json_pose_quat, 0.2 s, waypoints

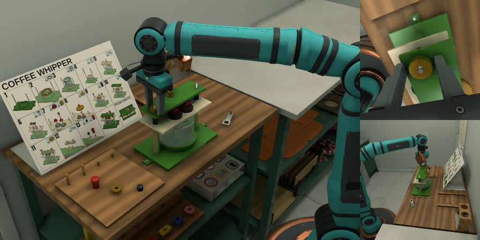R 503 427 193, 0 0 -100, 99 11 0, 40. Base. Camera -349 951 847, 66 -48 -58, -58 -81 0
{"arm": {"position": [0.503, 0.427, 0.193], "rotation": [0.001, 0.669, 0.743, 0.002], "gripper": 0.040}, "base": [0.000, 0.000, 0.000]}

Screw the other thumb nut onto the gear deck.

{"arm": {"position": [0.503, 0.427, 0.203]}}
